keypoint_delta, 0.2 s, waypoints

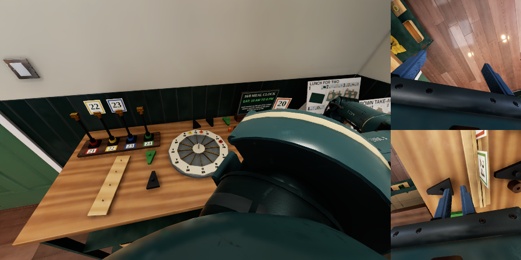R 562 460 446, -1 100 1, -17 -1 99, 19. L -473 284 -277, -1 100 0, -50 0 -86, 110. Base. Head -53 40. Camera 569, 0 64 77, 100 0 0

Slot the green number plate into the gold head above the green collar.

R497500505501501501501501501 B500500500
